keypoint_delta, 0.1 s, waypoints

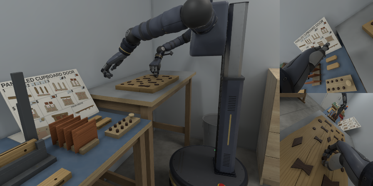R 120 248 1381, -4 100 -6, -54 -7 -84, 12, tips 14 33 125, 24 60 125, 6 60 125, -10 42 59, -21 41 53. L -122 160 864, 0 100 0, 95 0 -30, 0, tips 64 -96 80, 23 -81 105, 5 -84 111, -13 -78 106, -32 -69 91. Base. Camera 1133, -1 27 96, 100 5 0

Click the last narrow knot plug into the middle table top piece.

R500501500503500504498499496t500498500i500502500m500502500r500500499l500500500 L500501501t499500500i500500500m500500500r500500500l500499501 B500500500
